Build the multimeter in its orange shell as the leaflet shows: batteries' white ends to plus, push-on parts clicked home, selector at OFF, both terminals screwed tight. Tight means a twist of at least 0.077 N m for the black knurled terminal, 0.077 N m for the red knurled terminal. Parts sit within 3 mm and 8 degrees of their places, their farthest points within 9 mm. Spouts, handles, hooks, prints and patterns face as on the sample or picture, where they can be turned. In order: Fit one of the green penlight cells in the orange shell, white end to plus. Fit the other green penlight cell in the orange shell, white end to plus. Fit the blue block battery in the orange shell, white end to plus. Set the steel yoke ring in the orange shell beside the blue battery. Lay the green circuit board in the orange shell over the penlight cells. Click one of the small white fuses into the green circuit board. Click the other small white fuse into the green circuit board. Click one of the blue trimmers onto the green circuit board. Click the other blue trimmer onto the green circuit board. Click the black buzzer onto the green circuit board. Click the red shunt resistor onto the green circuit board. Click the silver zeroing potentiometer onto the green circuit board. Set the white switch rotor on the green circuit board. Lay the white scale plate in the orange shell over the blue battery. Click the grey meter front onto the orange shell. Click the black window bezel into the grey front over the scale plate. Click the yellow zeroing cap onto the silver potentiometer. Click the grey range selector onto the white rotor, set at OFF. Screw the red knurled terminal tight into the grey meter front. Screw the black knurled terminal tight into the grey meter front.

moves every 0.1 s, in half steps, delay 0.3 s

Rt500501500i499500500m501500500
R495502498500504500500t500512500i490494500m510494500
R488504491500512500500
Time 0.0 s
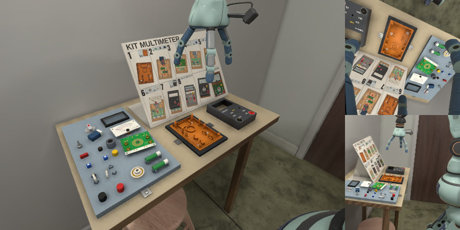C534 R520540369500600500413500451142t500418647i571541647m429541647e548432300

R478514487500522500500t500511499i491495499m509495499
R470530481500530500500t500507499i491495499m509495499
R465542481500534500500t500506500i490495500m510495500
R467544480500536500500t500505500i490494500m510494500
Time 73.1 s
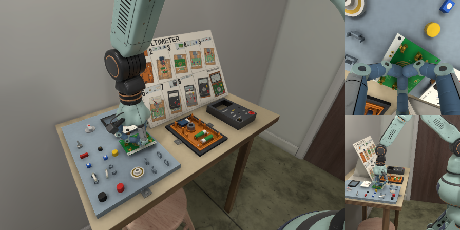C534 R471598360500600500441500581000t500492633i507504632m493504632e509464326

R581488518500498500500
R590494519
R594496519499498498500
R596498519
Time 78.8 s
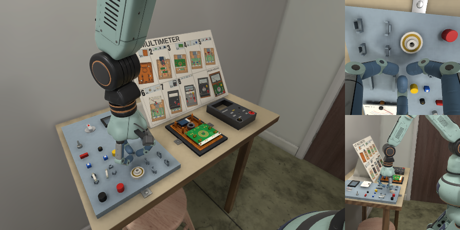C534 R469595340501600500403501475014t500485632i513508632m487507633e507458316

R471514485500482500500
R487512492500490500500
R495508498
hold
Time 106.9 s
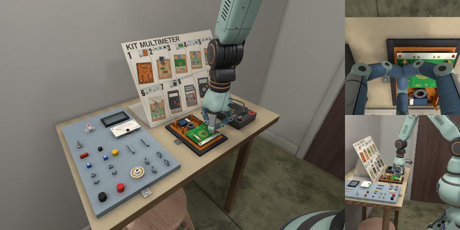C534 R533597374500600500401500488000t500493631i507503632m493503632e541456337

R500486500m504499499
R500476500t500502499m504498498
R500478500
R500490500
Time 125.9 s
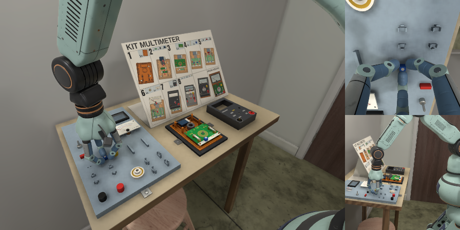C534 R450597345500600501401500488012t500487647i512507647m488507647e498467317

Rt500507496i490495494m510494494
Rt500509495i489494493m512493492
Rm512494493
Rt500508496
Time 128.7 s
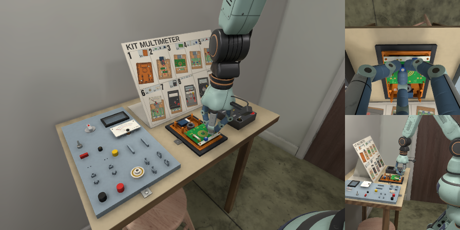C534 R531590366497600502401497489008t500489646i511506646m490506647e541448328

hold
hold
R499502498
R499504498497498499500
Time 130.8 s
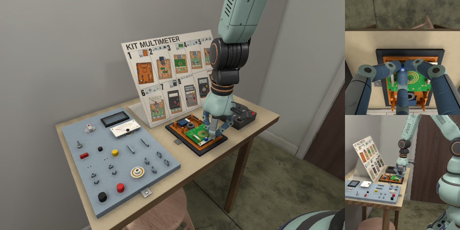C534 R532595366498600501401498488008t500488646i511506646m489506647e541452332

Rm497502500
Ri501501500
R498498501t500499500
R498492501
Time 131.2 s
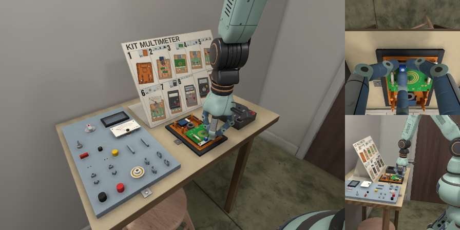C534 R532595366498600501401498488017t500484646i514508646m486508647e541452332

R501486502
R501484502
R500488500
R500494500
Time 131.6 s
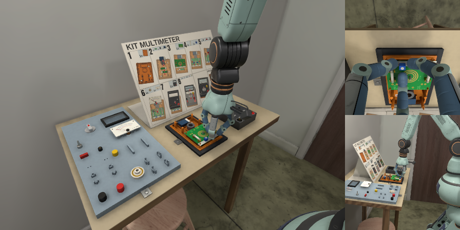C534 R531593366498600501401498488020t500482646i515509646m484509647e541451332

R500498500
hold
hold
R497500499t500504500i496498500m505497500
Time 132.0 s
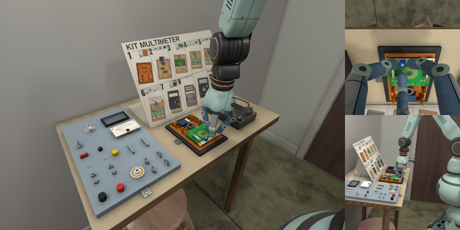C534 R532591367498600501401498488020t500482646i515509646m484509647e541450330

R496500499499500498500
R494500500t500504500i496498500
R494500502499500498500t500504500i496498500m505497499
R494500502499500498500t500504500i496498500m505497499
R494500500497500499500t500504500i496498500m504497500
R496506499t500504500i496498500m504498500
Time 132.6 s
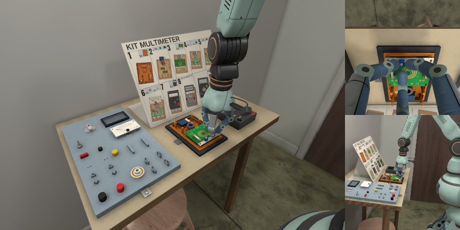C534 R531591366499600501401499488012t500486646i512507646m488507647e541450330

R498512501t500504500i496498500m504498500
R500516500t500504500i496497500m504498500
R499518498t500504501i496498500
R499522498t500503499i494496497m506496497
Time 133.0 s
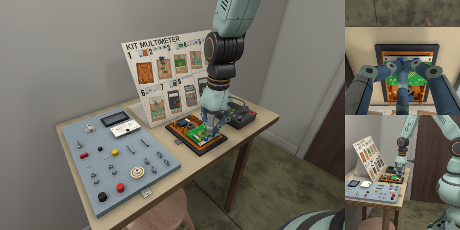C534 R530592367500600500401500488002t500491646i508505647m493504647e540450330

R497528499500500500500t500513493i481488486m519488486
Rt500523484i468481471m532480471
R495524498t500529478i461477458m539477458
R495512498
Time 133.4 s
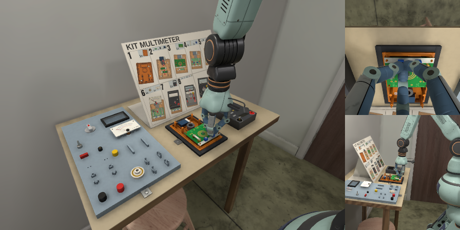C534 R530592367500600500401500488000t500494646i507505648m493505648e540451331

R496498499i462477460m538477460
R496484499
R497474499t500526482i465479464m536478464
R501480497t500526481i464478462m536478462
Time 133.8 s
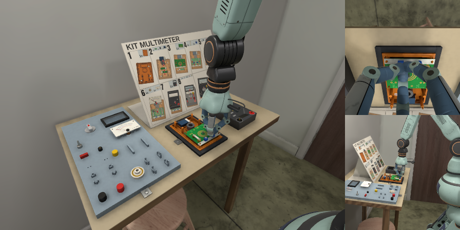C534 R530593367500600500401501488000t500496644i505504647m495504647e539451331

Rt500528479i463477460m537477460
hold
hold
R489492500500502500500t500525482i466479465m534479465
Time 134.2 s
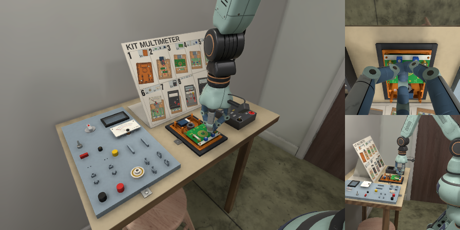C534 R530589366500600500401500488000t500496644i505504647m495504647e540449329

R476486498500504500500t500510492i481489483m519488483
R449488493500506500500t500492500i503501497m497501497
R422494490500508500500t500485502i511506500m489506500
R404500488500510500500m489507501
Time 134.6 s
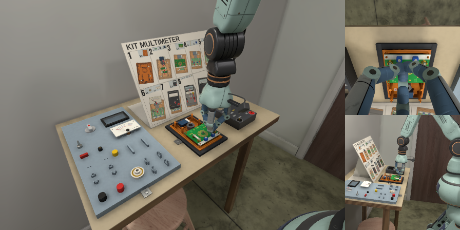C534 R529588366500600500401500488000t500496644i505504647m495504647e540448328

R397504486498512501500
R395506485500512500500m496502501
R395506485501512502500
R393506485501512502500t500501500
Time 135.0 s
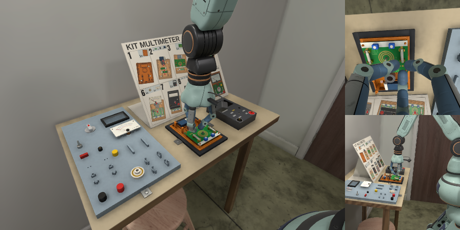C534 R514587364500600500400500494015t500484646i513508646m488508646e533449325

R393506485499512503500t500501500
R392506483499512503500i499499500m501499500
R390506484500512500500
R393506485500512500500
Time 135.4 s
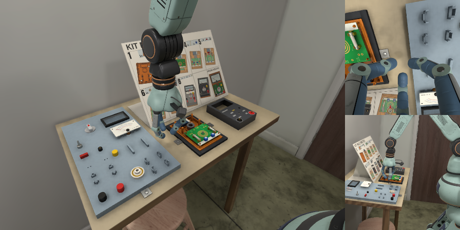C534 R494588362500600500400500502022t500481646i516510647m484510647e521453324

R393506485501512502500
R400506487501512502500
R413508489499510503500
R426510490499508503500
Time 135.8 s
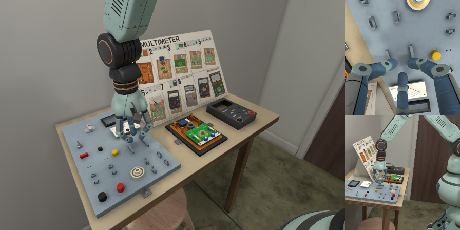C534 R467589358501600500401501513020t500482646i515509647m484509647e510460322

R446512492501506502500
R466516493501504502500
R482514498500502500500
R494508500500502500500
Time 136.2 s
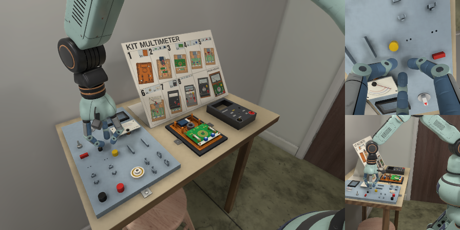C534 R448591355500600500402500520020t500482646i515509647m485509647e500468320

hold
hold
hold
R501506502
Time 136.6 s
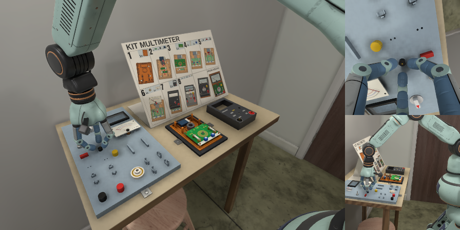C534 R443594355500600500403500523020t500482646i515509647m485509647e497472320

R501512502
R500514500
R500512500
R500510500
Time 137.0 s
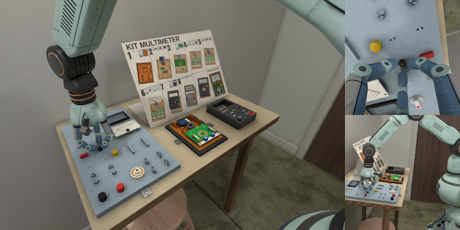C534 R443594355500600500403500523020t500482646i515509647m485509647e497473320

hold
R500502500
hold
hold
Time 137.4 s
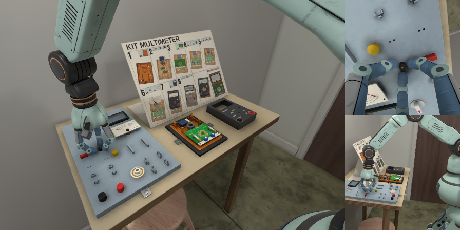C534 R443597355500600500403500523020t500482646i515509647m485509647e496474321

Rt500504501i495497500m505497500
hold
Rt500505500i495497500m505497500
Rt500506499i495497499m505497499
Rt500502499i498499499m502499499
Rt500504498i494496497m506496497
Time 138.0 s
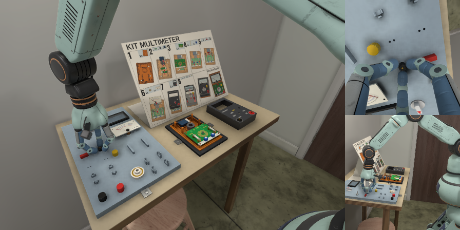C534 R443597355500600500403500523014t500484647i512507647m488507647e496474321

Rt500507496i490494494m510494494
Rt500509495i488493492m512493492
Ri488494493m511493493
hold
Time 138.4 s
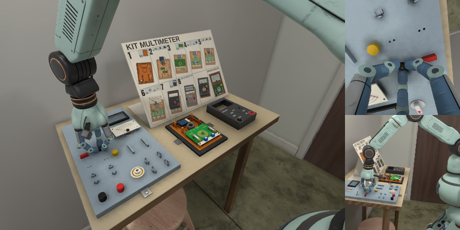C534 R443597355500600500403500523010t500486647i511506647m489507647e496474321

hold
R503488501
R511476502
R539472509
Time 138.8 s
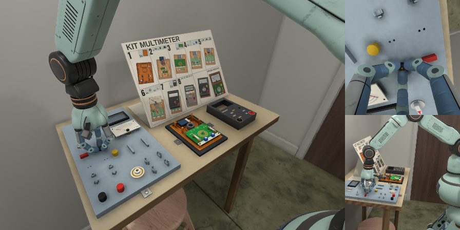C534 R443597355500600500403500523008t500487646i510505646m490506646e496474321

R571478515
R590484521
R602490523
R606492524
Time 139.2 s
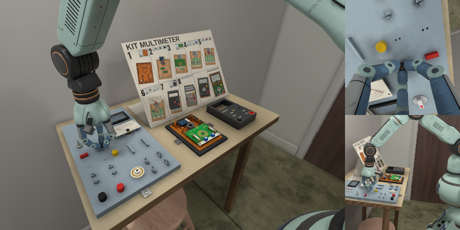C534 R447593356500600500403500523008t500487646i510505646m490506646e499470320

R605492522497500499500
R604492522
R604492524499500498500
R606492524
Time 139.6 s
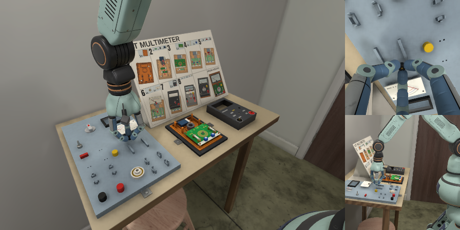C534 R468590360500600500403500523008t500487646i510505646m490506646e510461323

R602494523
R599496522
R590500519
R571508515499500498500
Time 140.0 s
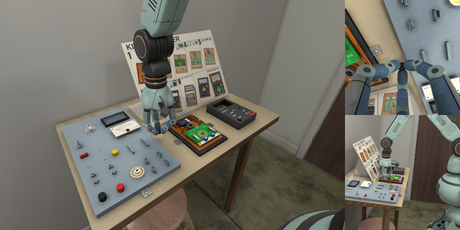C534 R491589365500600499403500523008t500487646i510505646m490506646e522455326

R551518512
R528522507
R510518503
R503510501
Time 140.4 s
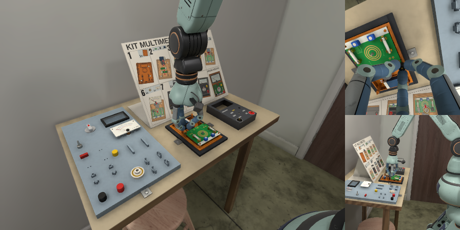C534 R510589369500600499403500523008t500487646i510505646m490506646e531452329

hold
hold
hold
R500502500499500498500
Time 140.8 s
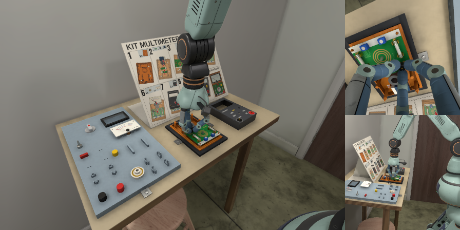C534 R514592370500600499403501523008t500487646i510505646m490506646e532454332

R499504498
R497506499
R500508500
R500510500
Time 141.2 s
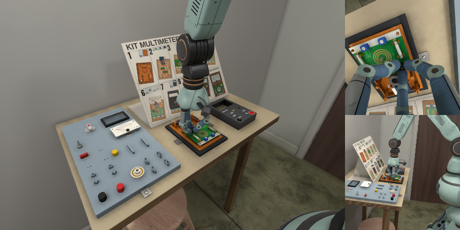C534 R514593370501600498403502523008t500487646i510505646m490506646e532455332

R500510500
R500506500
R500500500
hold
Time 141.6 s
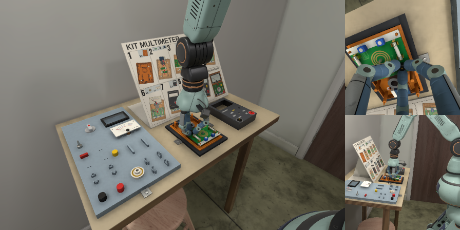C534 R514595370501600498403502523008t500487646i510505646m490506646e531456333

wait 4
Rt500508497i489496494m509494495
Rt500503499i495498498m504497498
R500500500t500499500i501500500m499500500
Rt500497500i502501500m498501500
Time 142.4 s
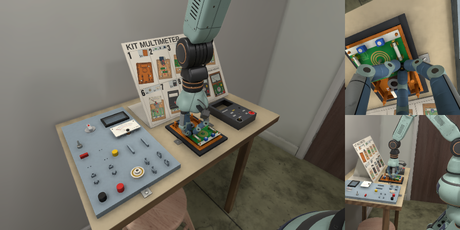C534 R514595370501600498403502523008t500487646i510505646m490506646e531456333

Rt500496500i504502500m496502500
hold
Ri503502500m497502500
Ri502502500
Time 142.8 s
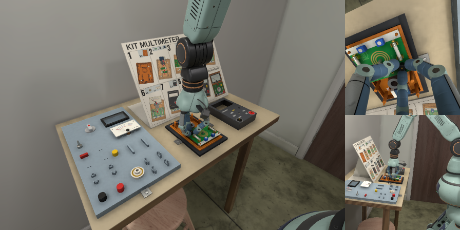C534 R514595370501600498403502523012t500485647i512506647m488507647e531456333

Rm498501500
R500496500i501501500
R500488500
R500486500
R500488500
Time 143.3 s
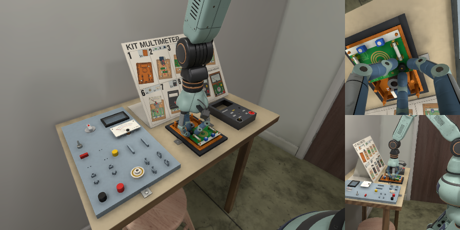C534 R514595370501600498403502523019t500482647i515509646m485509646e531456333

R500492500
Rt500499500
R500500500
hold
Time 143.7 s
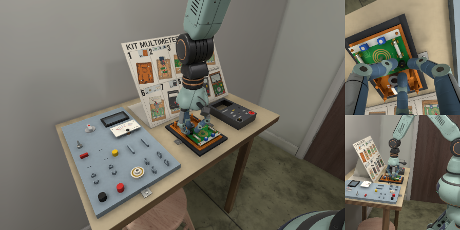C534 R514592370501600498403502523020t500482647i516509647m484509647e531454331

Rt500503500i498499500m502499500
Rt500505500i496497500m504498500
R498500501t500505500m504498500
R496500501t500505500i496497500m504498500
R496500501503500501500t500505500i495498500m504498500
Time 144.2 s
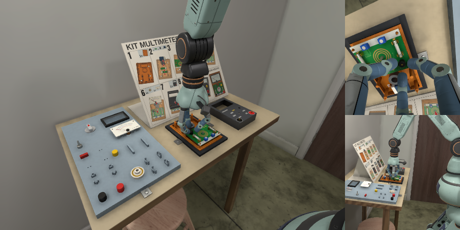C534 R514592370501600498403502523019t500483647i515509647m485509647e532454331

R496500501t500505500i495498500m504497500
R496500501t500505500i495498500m505497500
R496504501t500505500i495497500m505497500
R498510501t500504500i496497500m505497500
